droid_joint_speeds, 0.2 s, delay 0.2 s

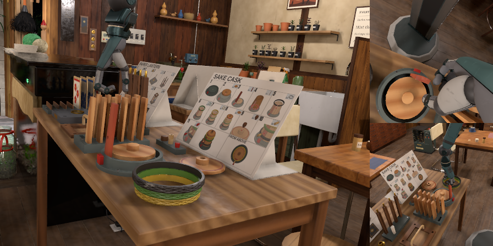R joints -36 49 110 26 -142, 437 230 217, 55 -7 -83, -83 1 -55, 13, tips 17 48 121, 23 75 100, 4 77 105. Torso joints 890. Base. Camera 360 -691 323, 26 94 -20, 96 -25 9

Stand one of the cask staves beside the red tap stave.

[-0.05, 0.19, -0.46, 0.24, 1.43, 0.87, 0.000, 0.000, 0.000, 0.000, 0.000, 0.000, 0.000, 0.000, 0.000, 0.000, 0.000, 0.000, 0.00]
